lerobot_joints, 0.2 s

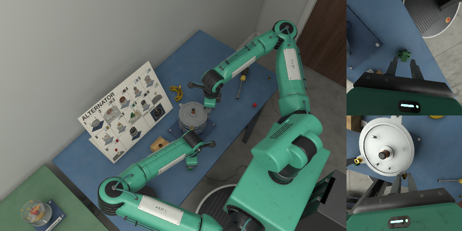R joints 112 55 -106 130 101 -84 -133, 431 -222 167, -1 0 -100, 44 -90 0, 18. L joints 98 18 -107 125 -92 75 -36, 378 9 59, 0 1 -100, -61 79 1, 36. Torso joints 585. Camera 146 429 1306, 30 -40 -87, -82 -58 -2
{"right_j1.pos": 111.8, "right_j2.pos": 54.8, "right_j3.pos": -105.5, "right_j4.pos": 129.9, "right_j5.pos": 101.3, "right_j6.pos": -84.4, "right_j7.pos": -133.2, "right_grip.pos": 16, "left_j1.pos": 97.6, "left_j2.pos": 18.0, "left_j3.pos": -106.6, "left_j4.pos": 124.8, "left_j5.pos": -92.2, "left_j6.pos": 74.9, "left_j7.pos": -36.4, "left_grip.pos": 33, "t1.pos": 585.0}

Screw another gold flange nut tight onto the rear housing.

{"right_j1.pos": 111.8, "right_j2.pos": 55.0, "right_j3.pos": -105.5, "right_j4.pos": 129.9, "right_j5.pos": 101.3, "right_j6.pos": -84.5, "right_j7.pos": -133.4, "right_grip.pos": 0, "left_j1.pos": 97.6, "left_j2.pos": 18.0, "left_j3.pos": -106.6, "left_j4.pos": 124.8, "left_j5.pos": -92.2, "left_j6.pos": 74.9, "left_j7.pos": -36.4, "left_grip.pos": 33, "t1.pos": 585.0}
